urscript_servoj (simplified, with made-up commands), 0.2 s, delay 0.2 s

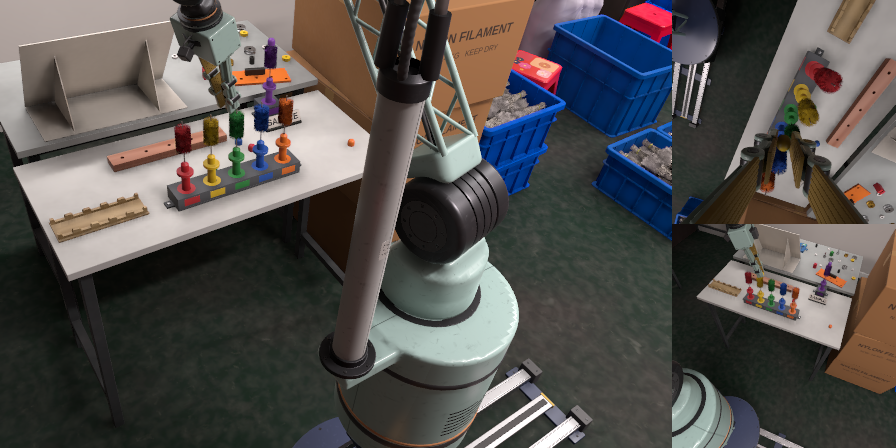R joints -11 33 117 -35 33 -66, 723 31 1067, 11 -29 -95, 95 30 2, 21. Torso joints 217. Base. Camera -435 635 1858, 56 -49 -67, -57 -81 11
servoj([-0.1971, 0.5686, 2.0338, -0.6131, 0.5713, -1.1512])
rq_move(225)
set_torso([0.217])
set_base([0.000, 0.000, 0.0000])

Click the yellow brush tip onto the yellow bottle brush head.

servoj([-0.1915, 0.6253, 1.8894, -0.3784, 0.6582, -1.2517])
rq_move(255)
set_base([0.000, 0.000, -0.0001])
